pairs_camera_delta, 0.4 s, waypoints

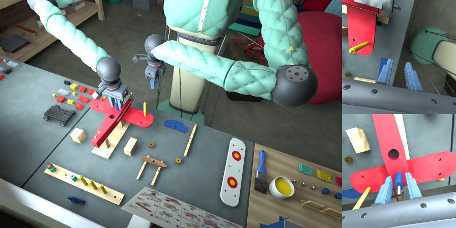R -251 -42 889, -8 61 79, -93 -32 16, 30. L -80 -145 932, -9 61 79, 34 -72 60, 28. Base. Camera 854, 9 -62 -78

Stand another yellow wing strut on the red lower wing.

R: position x=+1 y=-14 z=-20 rotation rx=-0.1 ry=-0.1 rz=+0.0 | L: position x=+0 y=+0 z=+0 | base forward=+0 left=+0 turn_left=+0.0
